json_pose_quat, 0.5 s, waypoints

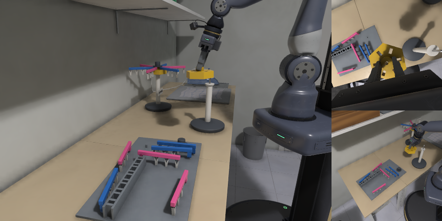R 368 -174 1062, 25 -14 -96, -57 -82 -3, 31. Base. Camera 745 665 1178, -26 -91 -31, -96 27 0
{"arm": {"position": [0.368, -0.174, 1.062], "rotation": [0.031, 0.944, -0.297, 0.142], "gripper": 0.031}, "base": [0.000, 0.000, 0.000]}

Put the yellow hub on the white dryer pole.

{"arm": {"position": [0.255, -0.304, 1.069], "rotation": [0.077, 0.879, -0.447, 0.149], "gripper": 0.000}}
